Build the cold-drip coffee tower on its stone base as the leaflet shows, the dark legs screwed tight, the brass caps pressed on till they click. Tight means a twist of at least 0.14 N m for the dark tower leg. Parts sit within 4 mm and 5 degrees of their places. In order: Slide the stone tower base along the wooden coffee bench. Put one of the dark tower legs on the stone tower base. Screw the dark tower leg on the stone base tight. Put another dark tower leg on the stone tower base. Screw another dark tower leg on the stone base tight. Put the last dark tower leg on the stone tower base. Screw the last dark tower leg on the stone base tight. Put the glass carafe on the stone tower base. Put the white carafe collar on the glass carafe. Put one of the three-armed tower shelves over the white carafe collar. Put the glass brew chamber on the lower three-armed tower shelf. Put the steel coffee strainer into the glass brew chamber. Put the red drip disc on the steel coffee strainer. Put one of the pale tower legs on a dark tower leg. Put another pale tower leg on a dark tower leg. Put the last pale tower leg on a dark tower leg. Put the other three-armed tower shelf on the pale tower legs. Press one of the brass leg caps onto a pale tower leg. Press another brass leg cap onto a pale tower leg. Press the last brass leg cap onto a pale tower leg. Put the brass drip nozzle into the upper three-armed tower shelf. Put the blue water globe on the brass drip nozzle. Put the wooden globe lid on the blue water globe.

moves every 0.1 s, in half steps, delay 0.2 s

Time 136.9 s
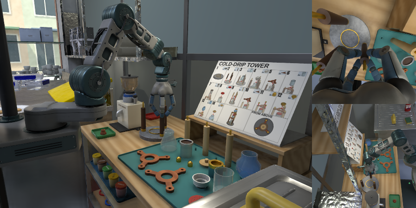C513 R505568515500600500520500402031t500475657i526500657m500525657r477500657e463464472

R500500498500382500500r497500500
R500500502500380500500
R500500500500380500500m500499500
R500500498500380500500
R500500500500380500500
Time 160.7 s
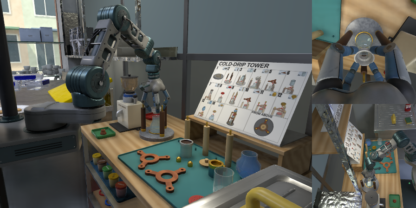C513 R499566531509599511488490599050t500465656i535500657m500535657r467500656e458464472

Rm501479492
Rm501479492
R502506500m501479491
R502514502m501479491
R502522500t500511496m501479491e508514503
R500526500m502479492
R500522498m502479492
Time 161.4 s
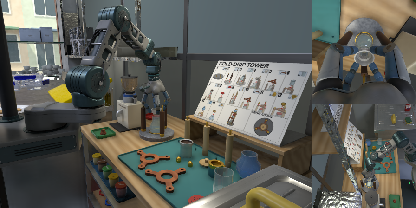C513 R499568531509599511488490599050t500465656i535500657m500535657r467500656e459466473

R500518502m502480492
R500510500m502480492
Rm502480492
Rm502479492
Rm502479492
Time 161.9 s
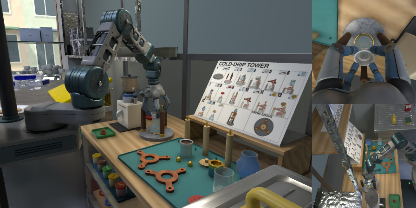C513 R499573531509599511488490599050t500465656i535500657m500535657r467500656e460467474

Rt500509497i484500494m501484494r512500496
Rt500503499i495500498m500495498r504500499
R500500500t500499500i501500500m500501500r499500500
Rt500497500i503500500m500503500r497500500
R500496500t500495500i505500500m500505500r495500500
R500486500t500493500i507500500m500506500r493500500
R502472500t500492501i507500501m500506501r493500501
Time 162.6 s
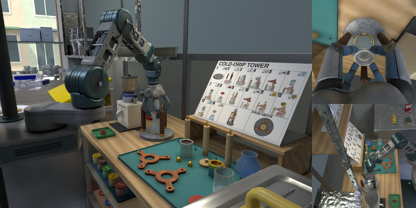C513 R499573531509599511488490599056t500463656i538500657m500538657r464500656e460467474

R502448500t500492501i506500501m500503501
R500428498t500489501i507500501m500507501r492500501
R499412490500506500500t500481500i517500500m500518500r482500500
R498406476498514502500t500474500i527500500m500529500r471500500
R497418452496530502500t500476500i527500500m500529500r471500500
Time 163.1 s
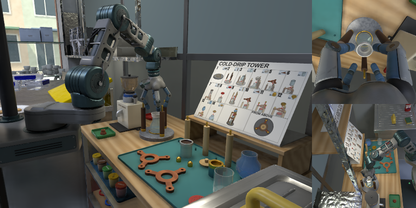C513 R499557530509599511490490599081t500447658i549500658m500548658r452500657e456462469

R497442428496546504500r480500500
R497474408496558504500i510500499
R496502398497564506500
R496524398497566506500
R496538400497564506500
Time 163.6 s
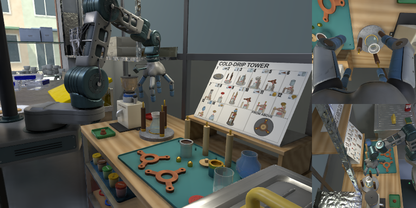C513 R498546507509599505538492592134t500424658i576500658m500576658r424500658e449457454

R496548402497562506500
R497554406499558506500
R497558410501556506500
R497564414501554506500
R496568418501550506500
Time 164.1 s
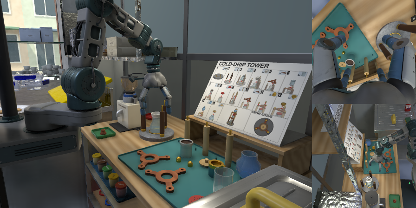C513 R498560482505600500581496558134t500424658i577500657m500576658r424500658e448456444

R496574422500548504500
R497578426500546504500e533516485
R497582434500542502500
R499580446502532502500
R498576462502524502500
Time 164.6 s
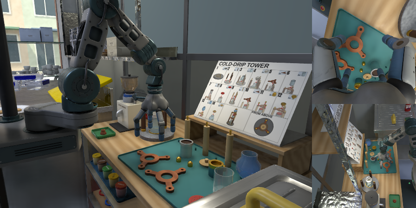C513 R497579464501600499598500522134t500424658i577500657m500577658r424500658e456459441

R498558480
R499536490500504498500
R500516498
R500504500500500500500
hold
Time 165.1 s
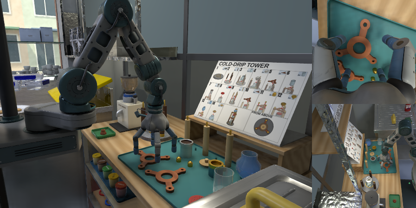C513 R497592458500600500599500511134t500424658i577500657m500577658r424500658e465464442

hold
R498512500
R498526500
R500532500
R500528500
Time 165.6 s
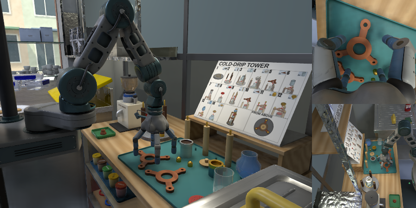C513 R497595458500600500599500511134t500424658i577500657m500577658r424500658e467466444

R500516498
R500506500
hold
R500500500t500505500i494500500m500495500r505500500
Rt500511500i488500500m500489500r511500500
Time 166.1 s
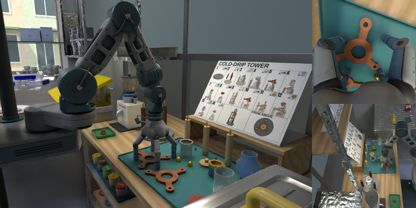C513 R497599458500600500599500511134t500424658i577500657m500577658r424500658e470468445

Rt500511500r511500500
Rt500501500i497500500m500498500r502500500
Rt500502501i496500501m500494501r504500501
Rt500503501i496500501m500492501r504500501
Rt500507500i493500500m500490500r506500500
Rm500492500
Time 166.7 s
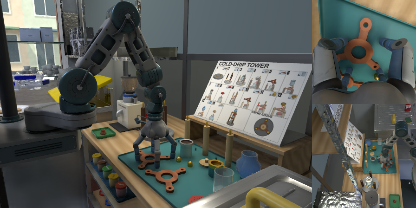C513 R497599458500600500599500511121t500430658i567500658m500571658r433500658e470468445

Ri495500500r506500500
Ri498500500m500491500r504500500
Rr503500500
R500500500
R500490500
R500474502i497500500r501500500
R501448508500498500500r502500500
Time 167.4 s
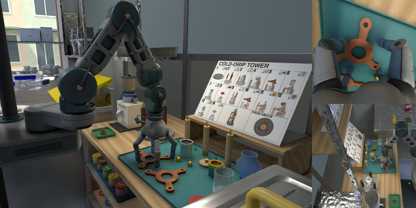C513 R497598458500600500599500511120t500431658i562500658m500571657r437500658e469467445

R500426516500496500500
R501412530500490500500
R504406544500486500500
R506410558500484500500
R507416568500480502500
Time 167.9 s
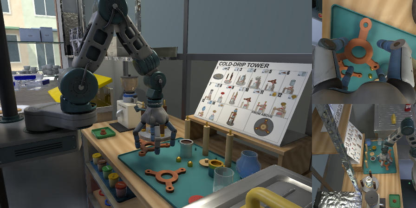C513 R497581463501600500599499516120t500431658i560500658m500571657r439500658e456459441

R508424578498478502500
R508430584498476500500
R507438590500474500500
R507444594500472502500
R508450598500472502500
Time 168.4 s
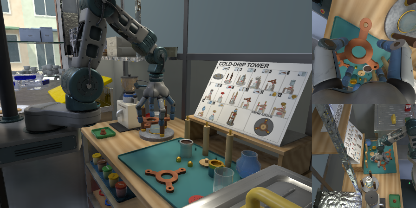C513 R498560482501600500594500535120t500431658i560500658m500571657r439500658e450456446

R508456600500470500500
R508462602500470500500
R510470603500470500500
R510480605500470500500e527522568
R508488604500470498500e527526570
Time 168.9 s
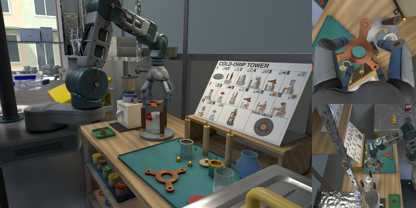C513 R500548508499600500581501559120t500431658i560500658m500571657r439500658e455459461

R507502596502470498500e523526570
R506516584502474500500
R505524554502484500500
R502524522
R500514504
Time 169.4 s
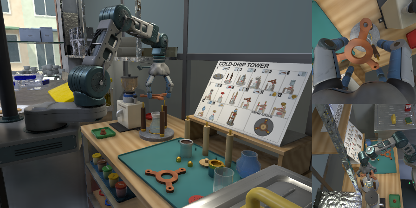C513 R502548534499600499563501578120t500431658i560500658m500571657r439500658e461466478

hold
hold
hold
hold
hold
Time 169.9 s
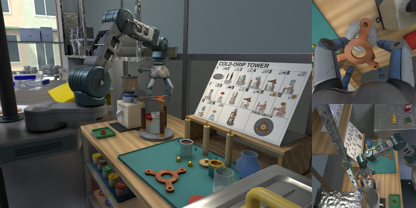C513 R502551535500600500562500578120t500431658i560500658m500571657r439500658e461466479

R502510500500498500500
R502518498
R502524498
R500522500
R500514500
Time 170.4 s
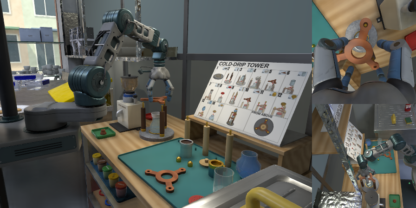C513 R503553535500600500562500579120t500431658i560500658m500571657r439500658e462467480

hold
hold
hold
R500506500
R500514500
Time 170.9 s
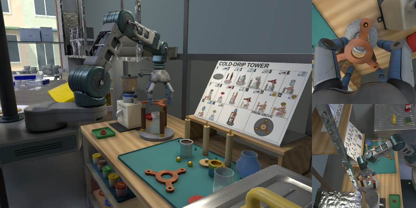C513 R503556535500600500562500579120t500431658i560500658m500571657r439500658e462467480

R500522500
R500526500
R500524500
R500518500
hold
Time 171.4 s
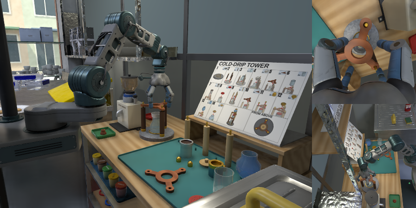C513 R503561535500600500562500579120t500431658i560500658m500571657r439500658e463469481

R500502500
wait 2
Rt500503500m500495500
R500498500t500501500m500501500
Rt500498500i502500500m500502500r498500500
R500496500t500496500i505500500m500504500r495500500
R500488500t500490500i516500500m500508500r485500500
R502474496t500492500
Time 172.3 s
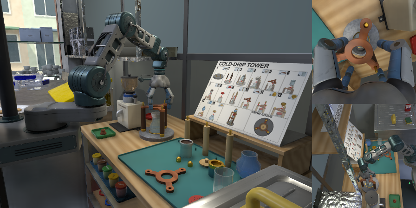C513 R503562535500600500562500579125t500429658i561500658m500573657r438500658e463469481

R506454481t500497500m500502500
R512438463m500498500
R522444434
R530460413
R534476400
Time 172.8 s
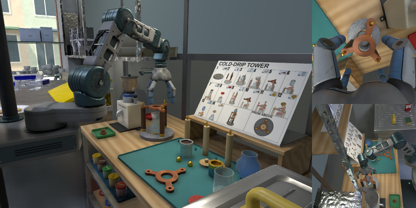C513 R505550527500600500562500579135t500423658i576500658m500577657r425500658e461464474

R534488396
R534496396
R534502394t500506500i495500500m500493500r505500500
R536506394t500512500i489500500m500487500r511500500
R536510396t500512500i489500500m500487500e507502445
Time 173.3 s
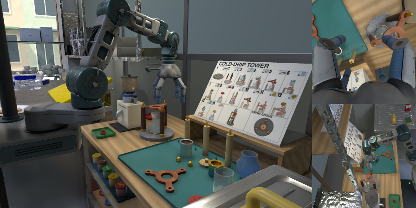C513 R516547497500600501562500579128t500426658i574500658m500574657r426500658e460461457

R534512398t500512500i489500500m500487500r511500500
R534516396t500512500i489500500m500488500r511500500
R534518396t500512500i489500500m500488500r511500500
R534520398t500512500i489500500m500488500r511500500
R534520398t500506500i488500500m500489500r512500500
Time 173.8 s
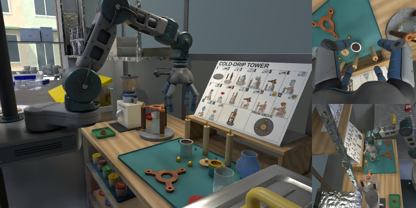C513 R524551472500600501562500579094t500444658i559500658m500557657r441500658e463461443

R534522398t500505500i495500500m500495500r505500500
R534524398t500504500i495500500m500496500r505500500
R534524398t500503499i497500499m500497499r503500499
R532526400t500506499i491500498m500492499r509500498
R532528400t500502500i497500499m500498500r503500499
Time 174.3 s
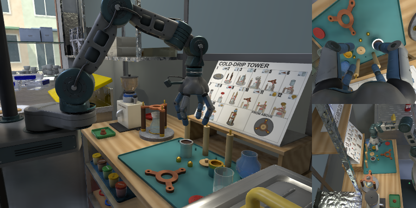C513 R534557444500600501562500579075t500453657i549500658m500547657r451500658e468464432

R534532400t500504499i493500499m500494499r507500499
R534532400t500498501i502500501m500503501r498500501e529534451
R532534400i502500501
R531538403t500497501
R530540413
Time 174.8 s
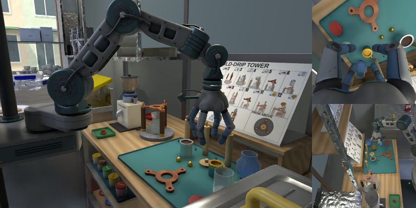C513 R543565418499600501562500579070t500455657i544500657m500544657r456500657e477473420

R525540425
R517532448
R509524473
R505512491
hold
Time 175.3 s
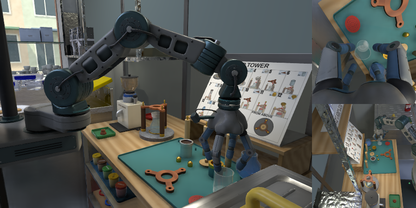C513 R549575400499600501562500579073t500454658i546500657m500546658r454500658e483482412

R500500500
hold
hold
R500506502
R498516502
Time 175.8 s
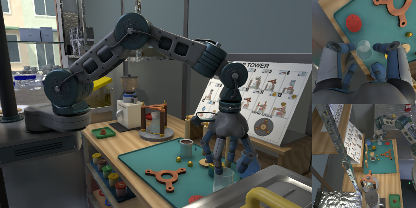C513 R549575400500600500562500579073t500454658i546500658m500546658r454500658e484482412

R498528502
R498536500
R500532500
R500522500t500506500i494500500m500494500r506500500
R500512500t500513500i488500500m500488500r512500500
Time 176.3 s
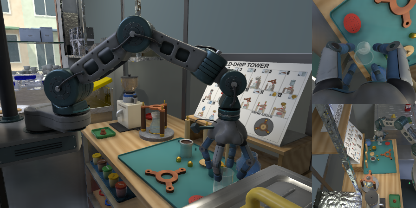C513 R549583400500600500562500579073t500454658i546500658m500546658r454500658e485484412

Ri488500500m500488500r512500500
Rt500502499i497500499m500497499r503500499
R500500500t500505498i492500497m500491497r509500497
Rt500510496i484500494m500483494r516500494
Rt500514495i479500492m500478492r521500492
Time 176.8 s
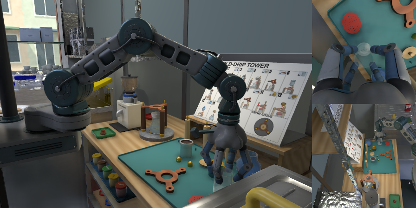C513 R549584400500600500562500579055t500463657i537500657m500537657r463500657e486485412

R500496500m500480492
R500486502
R499470506
R492448523
R484430542
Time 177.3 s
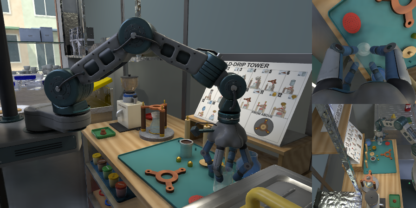C513 R549581401500600500562500579051t500465657i536500657m500535657r465500657e485484412

R476424561
R471428573
R468434584
R467440590e459462536
R465446594
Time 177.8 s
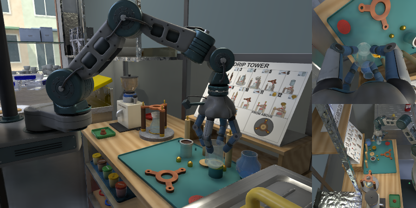C513 R541561420501600500562500579051t500465657i536500657m500535657r465500657e475470421

R465452594
R465456598
R463458598
R463460598
R462462598
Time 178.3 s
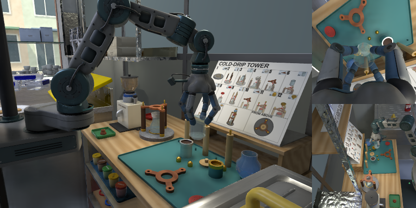C513 R533550443501600500562500579051t500465657i536500657m500535657r465500657e465462431

R464466602
R462468600
R464470602
R462472602
R462474602e491498535
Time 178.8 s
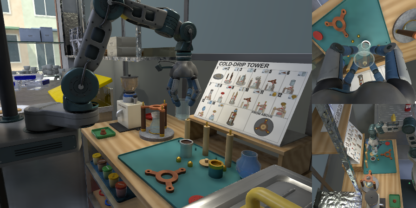C513 R521540472500600500562500579051t500465657i536500657m500535657r465500657e458459441

R462478602e496500537
R462480602e498502542
R462484604
R462486604
R462490602
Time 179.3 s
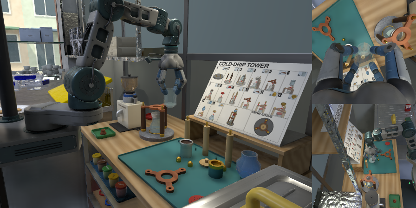C513 R512535497500600500562500579051t500465657i536500657m500535657r465500657e456459453

R462496604
R462504602
R465518594
R471528577
R483530550
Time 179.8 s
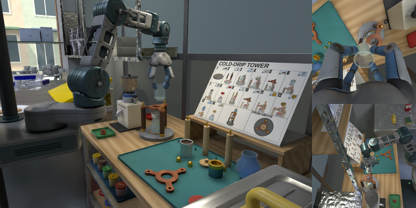C513 R501537526500600500562500579051t500465657i536500657m500535657r465500657e456461469

R492528523
R496516504
hold
hold
hold
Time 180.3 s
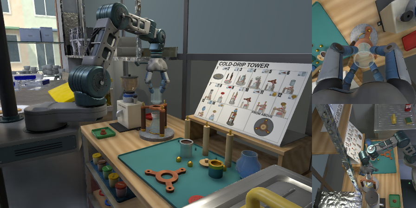C513 R499541531500600500562500579051t500465657i536500657m500535657r465500657e457462474

R502506498
R504514498
R502520500
R500522500
R500522500
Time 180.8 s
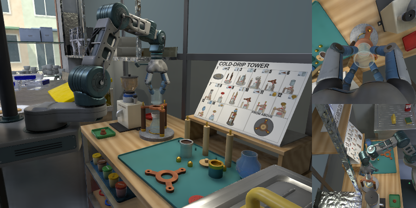C513 R499544531500600500562500579051t500465657i536500657m500535657r465500657e457463474

R500518500
R500510500
hold
hold
R500500500t500509497i485500495m500485495r515500495
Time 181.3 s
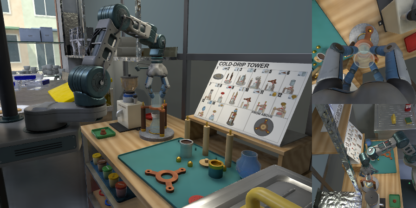C513 R499548531500600500562500579052t500464657i536500657m500535657r465500657e458463475

Rt500503499i495500498m500495498r505500498
R500498500t500499500i501500500m500501500r499500500
R500496500t500497500i503500500m500503500r497500500
R500486498t500495500i505500500m500505500r495500500
R502472496t500498500i502500500m500502500r497500500
R508454481t500494500i506500500m500507500r493500500
R519444464t500494500i505500500r494500500
R532456435t500495501i505500501
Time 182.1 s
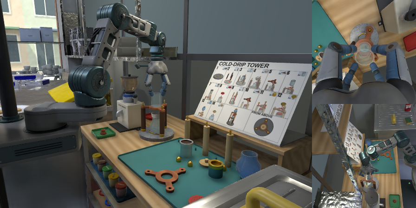C513 R500542529500600500562500579061t500460657i540500657m500540657r460500657e457462473

R540478414t500497501
R545504403m500502501
R547524403i501500500
R545536405r499500501e515504450
R543544407
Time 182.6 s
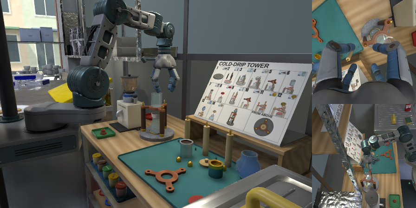C513 R510538507500600500562500579073t500454658i545500658m500546658r455500657e458460460

R541552409
R540558416
R540562420
R536568420
R535574424
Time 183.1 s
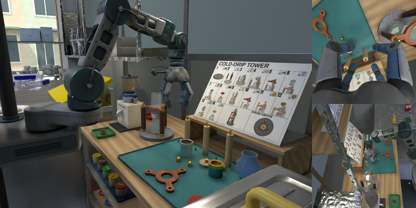C513 R523554482499600500562500579073t500454658i546500657m500546658r454500658e464462450

R532580433
R525582447
R516578462
R510560479
R503538492
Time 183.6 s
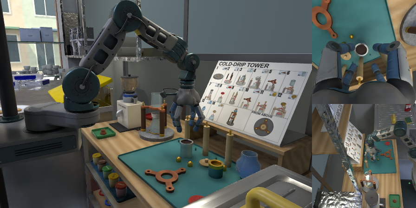C513 R529574468499600500562500579073t500454658i546500657m500546658r454500658e474469446

R500518500
hold
hold
R500498500
R500502500
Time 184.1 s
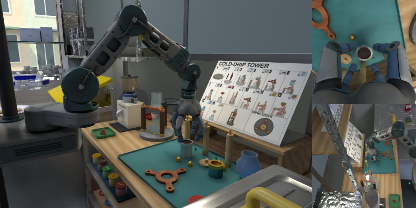C513 R530579467500600500562500579073t500454658i546500657m500546658r454500658e476471446

R500512500
R500524500
R502530500
R500530498t500506500i494500500m500493500r507500500
R500520500t500512500i488500500m500487500r513500500
Rt500513500i488500500m500487500r513500500
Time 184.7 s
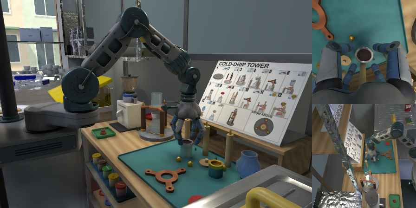C513 R530584467500600500562500579073t500454658i546500657m500546658r454500658e479473447

R500502500t500502499i497500499m500496499r504500499
Rt500506498i491500497m500490497r509500497
Rt500511495i483500493m500482492r517500493
Rt500515495i478500492m500478491r521500492
R500496500
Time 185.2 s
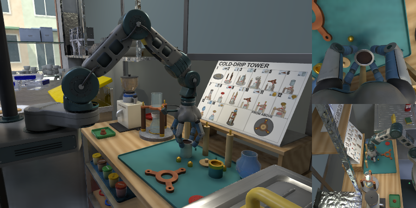C513 R530586467500600500562500579052t500464657i537500657m500536657r465500657e479474447

R500486500
R498472502
R495448511e475482492
R490426523
R481412536
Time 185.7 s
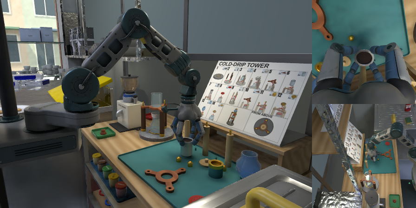C513 R530582467500600500562500579051t500465657i536500657m500535657r465500657e476471446

R477410551
R472412559
R470416563
R468420567
R469422569
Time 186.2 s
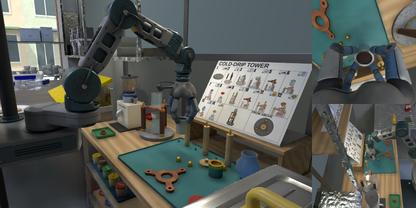C513 R524559479500600500562499579051t500465657i536500657m500535657r465500657e465463449

R467424572
R465428574
R463432576
R464434578
R464436580
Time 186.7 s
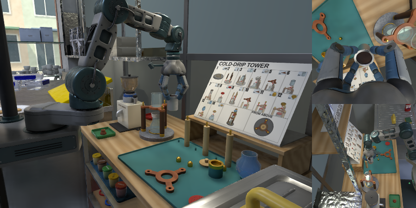C513 R515539498500600500562500579051t500465657i536500657m500535657r465500657e458459456

R462440582
R460450584
R460460586
R465482576e502510544
R472506559e503510534
